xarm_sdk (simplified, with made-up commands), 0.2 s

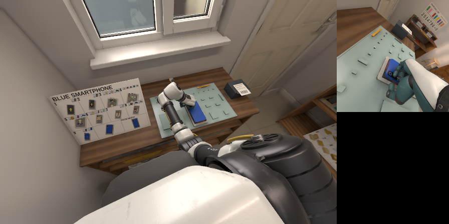R 443 -331 38, 0 -1 -100, -18 -98 1, 9, tips 18 29 107, 18 64 107, 6 43 74, -10 40 66, -22 39 60. Base. Camera 64 -30 708, 49 -21 -85, -39 -92 1
arm.set_servo_cartesian([443.0, -331.2, 37.9, 179.6, 0.0, -10.2])
arm.set_gripper_position(83)
arm.move_thumb(17.6, 29.3, 106.6)
arm.move_index(17.9, 63.9, 106.9)
arm.move_middle(6.3, 43.4, 73.8)
arm.move_ring(-9.9, 40.0, 65.9)
arm.move_little(-21.7, 39.0, 59.6)
base.move(0.0, 0.0, 0.0)

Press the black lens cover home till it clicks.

arm.set_servo_cartesian([442.7, -330.6, 37.3, 179.9, 0.2, -10.1])
arm.set_gripper_position(115)
arm.move_thumb(17.1, 23.7, 106.6)
arm.move_index(16.4, 70.9, 108.4)
arm.move_middle(6.3, 43.5, 74.0)
arm.move_ring(-10.0, 40.7, 65.0)
arm.move_little(-21.3, 39.5, 59.2)
base.move(0.0, -0.1, 0.0)
